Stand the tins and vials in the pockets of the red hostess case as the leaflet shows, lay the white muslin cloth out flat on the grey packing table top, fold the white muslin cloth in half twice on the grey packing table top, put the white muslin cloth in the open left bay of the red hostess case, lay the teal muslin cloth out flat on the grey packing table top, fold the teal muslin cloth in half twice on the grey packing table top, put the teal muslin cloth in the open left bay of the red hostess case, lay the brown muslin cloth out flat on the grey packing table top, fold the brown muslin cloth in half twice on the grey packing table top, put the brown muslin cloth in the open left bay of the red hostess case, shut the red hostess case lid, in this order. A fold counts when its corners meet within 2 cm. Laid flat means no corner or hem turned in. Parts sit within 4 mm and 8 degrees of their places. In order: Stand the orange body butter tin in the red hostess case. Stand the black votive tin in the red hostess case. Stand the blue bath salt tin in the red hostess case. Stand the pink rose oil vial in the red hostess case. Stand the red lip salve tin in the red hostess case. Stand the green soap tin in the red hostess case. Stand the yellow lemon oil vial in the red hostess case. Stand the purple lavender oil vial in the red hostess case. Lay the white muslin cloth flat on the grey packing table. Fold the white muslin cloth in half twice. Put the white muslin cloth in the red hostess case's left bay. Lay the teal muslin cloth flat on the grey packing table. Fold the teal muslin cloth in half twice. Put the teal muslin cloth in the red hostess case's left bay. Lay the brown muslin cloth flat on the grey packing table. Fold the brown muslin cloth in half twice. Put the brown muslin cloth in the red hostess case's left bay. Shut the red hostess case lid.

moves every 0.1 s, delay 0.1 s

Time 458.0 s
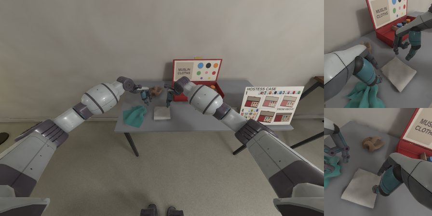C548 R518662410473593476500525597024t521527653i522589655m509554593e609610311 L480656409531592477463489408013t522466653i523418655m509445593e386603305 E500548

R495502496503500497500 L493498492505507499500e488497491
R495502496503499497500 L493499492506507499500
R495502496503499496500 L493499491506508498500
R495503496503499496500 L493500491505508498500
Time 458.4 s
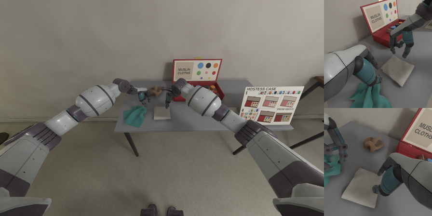C548 R516663408477595480500521598024t521527653i522589655m509554593e609611310 L477655406529594482453498412013t522466653i523418655m509445593e381602301 E500548

R495502497503499497500 L493500491506507498500
R495502497503500497500 L493500491506508498500
R495503496503500496500 L492500491505508498500
R495503496503499496500 L493500491505508498500
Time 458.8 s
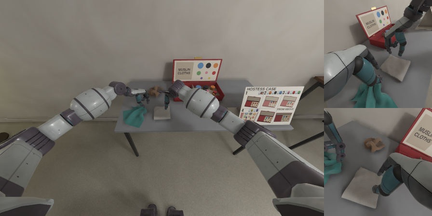C548 R514664407482597484500516599024t521527653i522589655m509554593e608612310 L474655402530595487443507418013t522466653i523418655m509445593e377603296 E500548

R495503497503499497500 L493500490506507498500
R495503497503500497500 L493500490506507498500
R495504496503500497500 L493500490505508498500
R495504496503500496500 L493499490505508498500
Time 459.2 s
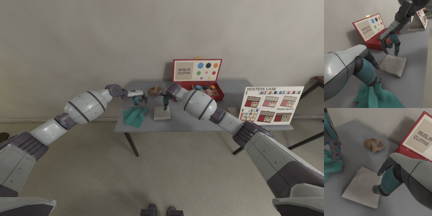C548 R512666406487599488501512599024t521527653i522589655m509554593e607613310 L471655398531595492435515426013t522466653i523418655m509445593e373604291 E500548

R495506497503499496500 L493501490506507498500
R494508497503499497500 L493501490506507498500
R495511497503500497500 L494500489505508498500
R495512498503500497500 L494500489505508498500
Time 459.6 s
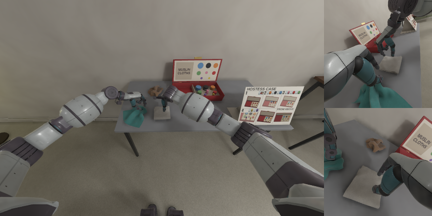C548 R510668405493599493500507600024t521527653i522589655m509554593e605614310 L468655394533594497427523435013t522466653i523418655m509445593e370605286 E500548

R496513498503500496500 L493500489505508497500
R496512498503500497500e496503500 L493501489505508497500
R496511498503500497500 L494501491504507498500
R497509499 L496500493503505498500e496500494
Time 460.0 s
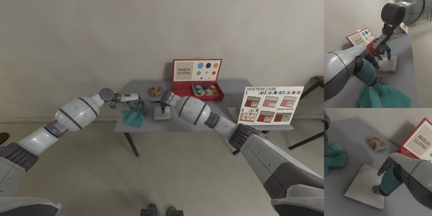C548 R509674404497600497500503600024t521527653i522589655m509554593e603616309 L465655390536593500421531447013t522466653i523418655m509445593e368606281 E500548

R497506499502500499500 L497500495503504499500
R499504500501500499500 L498501496502503499500
hold
R500501500 L499500499
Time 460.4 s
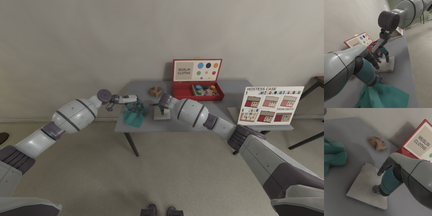C548 R508676403499600499500501600024t521527653i522589655m509554593e602617309 L464655387538593502419534453013t522466653i523418655m509445593e366607279 E500548

hold
L500500500
hold
R500502500
R500503500
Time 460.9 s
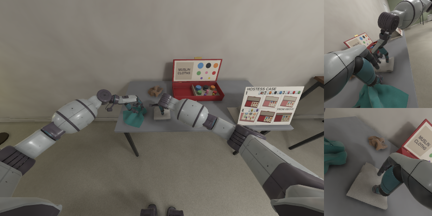C548 R508677403500600499500501600024t521527653i522589655m509554593e601617309 L464655387538592502419535453013t522466653i523418655m509445593e366607279 E500548

R500504500
R500503500
R500503500
R500502500
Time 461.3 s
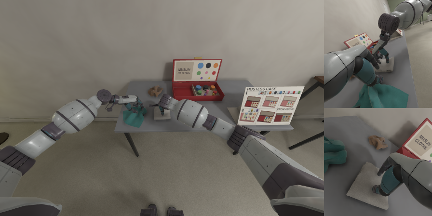C548 R508678403500600499500501600024t521527653i522589655m509554593e601618309 L464655387538592502419535453013t522466653i523418655m509445593e366607279 E500548

hold
hold
R500501500
R500502500
hold
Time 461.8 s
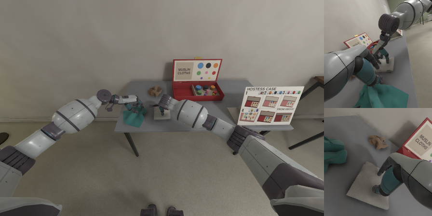C548 R508679403500600499500501600024t521527653i522589655m509554593e601618309 L464655387538592502419535453013t522466653i523418655m509445593e366607279 E500548

hold
hold
R500501500
hold
hold
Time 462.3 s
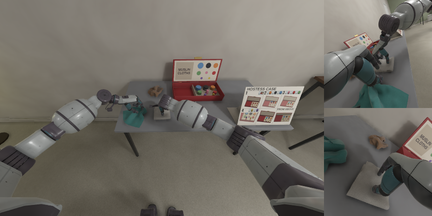C548 R508679403500600499500501600024t521527653i522589655m509554593e601618309 L464655387538592502419535453013t522466653i523418655m509445593e366607279 E500548

hold
hold
R500501500
R500502500
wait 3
R500501500
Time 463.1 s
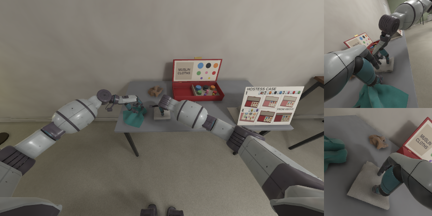C548 R508680403500600499500501600024t521527653i522589655m509554593e601619308 L464655387538592502419535453013t522466653i523418655m509445593e366607279 E500548

R500502500
hold
Ri500501500
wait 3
R500502499t501500499
R500502497
R500502495
R500501494
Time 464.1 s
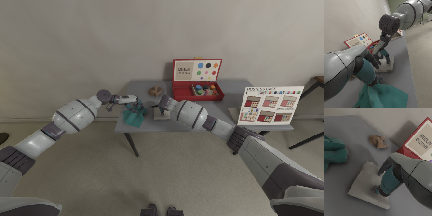C548 R508680403500600499500501600025t522527653i522590655m509554593e601619308 L464655387538592502419535453013t522466653i523418655m509445593e366607279 E500548

R500501493t500503500i501495499m500500498
R500502494t500507500i501492499m500499496
R500501496t500509499i501490499
R500501497t500506499i501493499m500500496
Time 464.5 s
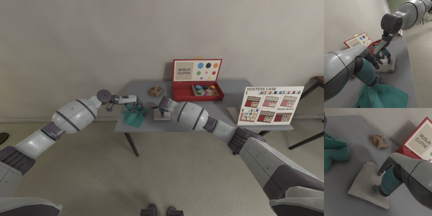C548 R508680400500600500500500600022t522529652i522588654m509554592e602620307 L464655387538592502419535453013t522466653i523418655m509445593e366607279 E500548

Rt500503500i500497500m500500496
Rt500500501m500500496
Rt500499501i500501501m500500496
Rm500501498
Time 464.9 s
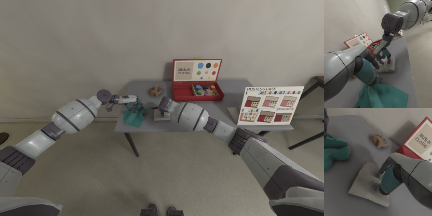C548 R508680399500600499500501600012t522535652i523582654m509553586e602620307 L464655387538592502419535453013t522466653i523418655m509445593e366607279 E500548

R500500500m500501501
R500495499m500501503
R500488498t499499500m500500504e503494504
R500480494499500500500m499500504e506492504
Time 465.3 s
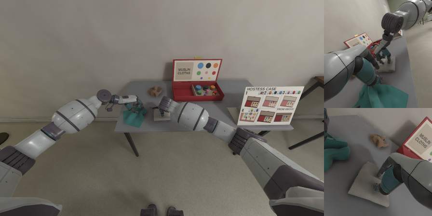C548 R508679399500600499500501600014t522534653i523582654m509554585e603620306 L464655387538592502419535453013t522466653i523418655m509445593e366607279 E500548

R500477487498500500500t499495500i499505500m499500506e507492503
R500483474495500500500t500493500i499507500m500499504
R501490466492500500500m500500503
R500497465492500500500
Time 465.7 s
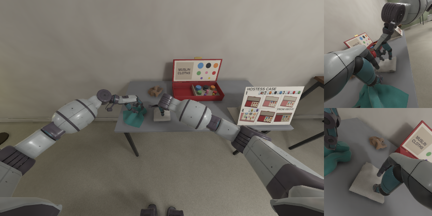C548 R508671393500600496501504600020t521530653i523586654m508554592e606617307 L464655387538592502419535453013t522466653i523418655m509445593e366607279 E500548

R500500471494500499500
R500501479496500499500
R500502486497500500500
R500502493e503498500
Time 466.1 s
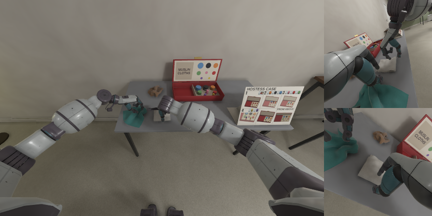C548 R508670381500599489500511599024t521527653i522589654m508554593e609619304 L464655387538592502419535453013t522466653i523418655m509445593e366607279 E500548

Re502497502
R500499500
hold
hold
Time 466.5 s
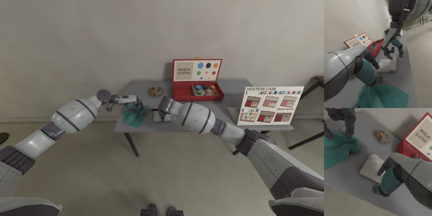C548 R508670378500599487501513599024t521527653i522589654m508554593e610618304 L464655387538592502419535453013t522466653i523418655m509445593e366607279 E500548

hold
R500500499502500500500 L502500506500502501500t500503500i500498500
R499500498505500500500 L505501513500504503500t500506500i499494500
R499500497508500500500 L511501521500506504500t500509500i499491500
R500500497510500500500 L515502527500509506500t500510500i498489500
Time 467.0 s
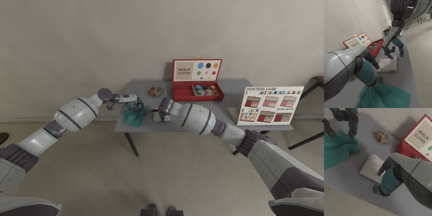C548 R508670378500599490500510599024t521527653i522589654m508554593e610619303 L465655390537593501417533456017t522468653i523416655m509445593e369607282 E500548

R500500496512500500500 L521503531501511507500t500509500i499491500
R500500496514500500500 L525504534501512508500
R500501496515500500500 L528506532501512509500
R500500497516500500500 L530506529501512510500e542487545
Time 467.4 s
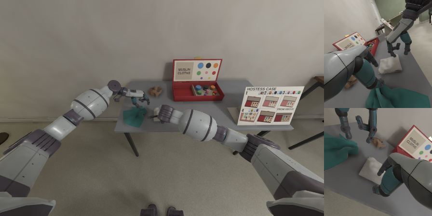C548 R508670377500600504500496600024t521527653i522589654m508554593e613621298 L471656400530596497409527467032t521478653i522405655m509445593e383607299 E500548

R499501496516500500500 L532507523502511510500e541486540
R499501496515500500500 L535507520503511510500e541487535
R499502497515500500500 L537509516504510511500
R500503498515500500500 L539512514504510511500
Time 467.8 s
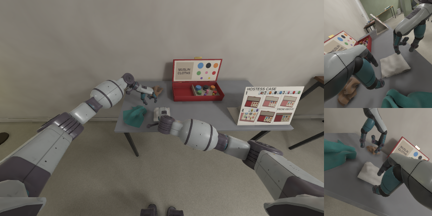C548 R507670376501596529500471596024t521527653i522589654m508554593e615625292 L486660413514599495402513487035t521480653i522404655m509445593e402602317 E500548

R500504498516500500500 L540515512504508509500
R500505500515500500500e502507488 L538518510503506506500
R499509501513499500500 L528522506502503504500
R499509503510500500500 L517522504
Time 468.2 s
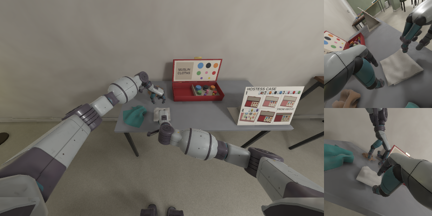C548 R507671376501587549500451587024t521527653i522589654m508554593e615629286 L501667418501600499400501500035t521480653i522404655m509445593e420600327 E500548

R499511505506500500500 L509521501
R499509508 L505515500
R501504507 L503506501
L501502500
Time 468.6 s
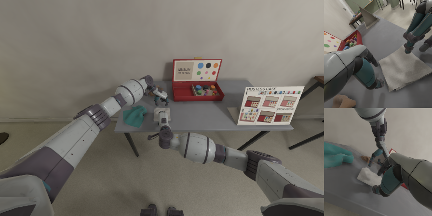C548 R507675379501582558500442582024t521527653i522589654m508554593e614631285 L507675419499600500400499500035t521480653i522404655m509445593e428602328 E500548

hold
hold
hold
hold
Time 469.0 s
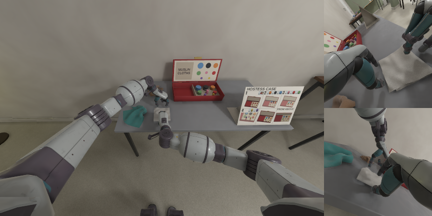C548 R507675380501582558500442582024t521527653i522589654m508554593e614631285 L507675419499600500400499500035t521480653i522404655m509445593e428602328 E500548

R500501502 L500505502
R500501503 L500509504
R500501504 L501511503
R500500505 L501508501
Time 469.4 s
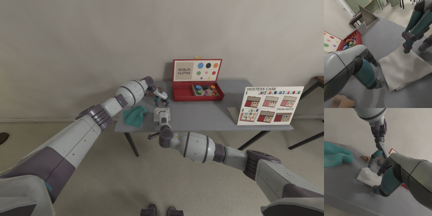C548 R507675381501582558500442582024t521527653i522589654m508554593e614631285 L507677420499600500400499500035t521480653i522404655m509445593e430602328 E500548

R499500504 L500506500
R499500503 L500504500
hold
hold
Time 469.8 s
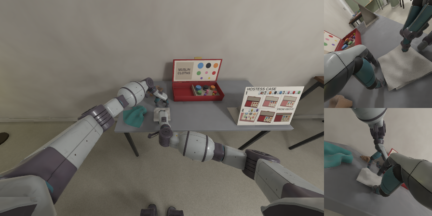C548 R507675382501582558500442582024t521527653i522589654m508554593e613631286 L507680420499600500400499500035t521480653i522404655m509445593e432603328 E500548

R500500500
Li500500499
R500500501
R500500503
R500500505
R500500506
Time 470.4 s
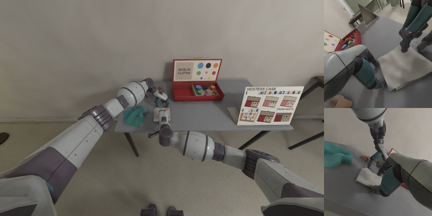C548 R507675383501582558500442582024t521527653i522589654m508554593e613631286 L507680420499600500400499500035t521480653i522404654m509445593e432603328 E500548

R500500506e500497505
R500499506
R500499506
R499500505
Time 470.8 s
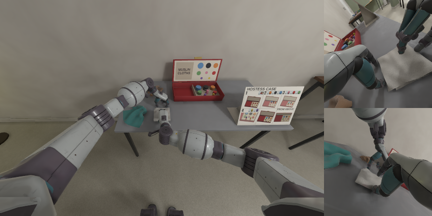C548 R507675385501582558500442582024t521527653i522589654m508554593e613630287 L507680420499600500400499500035t521480653i522404654m509445593e432603328 E500548

R500500504 Li499500501
R500499503
hold
hold
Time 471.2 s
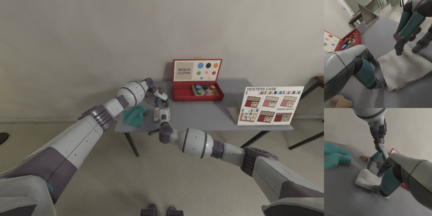C548 R507675387501582558500442582024t521527653i522589654m508554593e612630288 L507680420499600500400499500035t521480653i521404655m509445593e432603328 E500548

hold
hold
R500500498498500500500
R500499496496500500500
R500497494494500500500 Li500499499
